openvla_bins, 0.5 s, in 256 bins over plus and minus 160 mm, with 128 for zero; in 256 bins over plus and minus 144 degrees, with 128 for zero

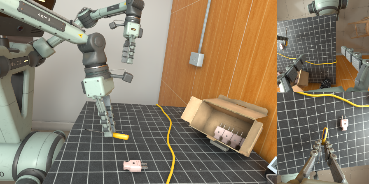R -85 109 510, 15 96 25, -20 27 -94, 11. L -52 -125 750, -16 97 16, -25 -20 95, 116. Camera 314, 10 -95 -29

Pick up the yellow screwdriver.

132 84 172 138 103 115 0 133 150 119 115 104 136 167
